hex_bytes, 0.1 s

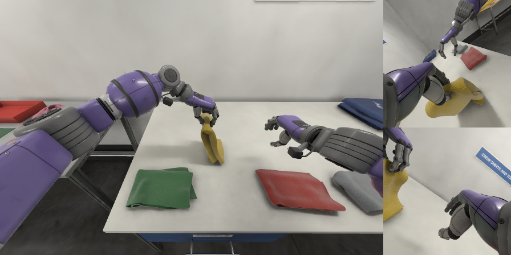R 292 325 339, -1 91 42, 0 -42 91, 46, tips 14 17 124, 21 77 126, 4 78 126, -13 78 121. L 62 316 398, 20 98 0, -98 20 0, 7, tips 16 -39 123, 23 -61 125, 6 -61 125, -10 -43 56. Base. Head 0 40. Camera 1288, 0 65 76, 100 0 0

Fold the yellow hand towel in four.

80080080080080080085580080080080080080080080080080080080080488E8268207F4801FFF800800800800800800800800800800800800800800800800800
